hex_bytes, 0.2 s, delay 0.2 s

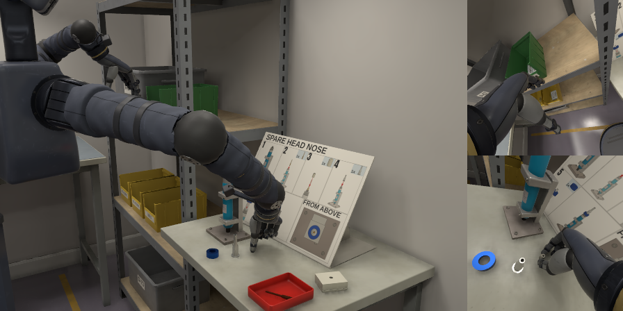R 52 517 1050, -20 98 5, 23 0 97, 2, tips 15 34 124, 16 58 126, 6 44 74, -10 40 66, -22 39 59. L -361 144 1372, 0 100 0, -71 0 -71, 96, tips 15 12 123, 21 -106 124, 4 -106 125, -13 -107 122, -28 -104 102. Base. Camera 532, 0 25 97, 100 1 0

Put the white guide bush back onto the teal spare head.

8118007B1800800800FFF8008008007FA7E47ED8018007E38017FC7E580C8017E7800800800800800800000800800800800800800800800800800800800800800800800800800
